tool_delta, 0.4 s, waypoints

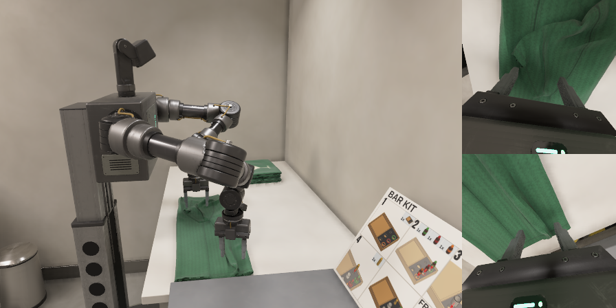R -2 614 946, 0 100 0, 98 0 -20, 59. L -163 613 1340, 0 100 0, 99 0 13, 80. Base. Camera 1470, 0 27 96, 100 2 0

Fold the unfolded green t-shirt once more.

R488501509500500459500 L502492511500500454500 B500500500
